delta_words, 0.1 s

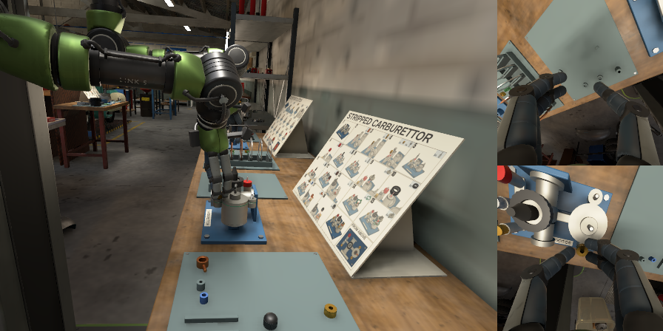R -54 231 585, 11 99 1, 40 -4 -91, 14, tips 0 -16 146, 12 15 147, -12 15 147. L -50 186 878, 14 97 19, -56 24 -79, 40, tips 0 29 146, 12 -28 146, -12 -28 146. Base. Camera 331, 2 28 96, 100 -6 0

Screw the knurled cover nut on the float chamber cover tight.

R down 2 near 1 tipnear 1 ccw 9 tipleft 1 close 10t500504500i500494500m500495500 L right 0 tipaway 0 open 1t500500500i500500500m500500500 B500500500
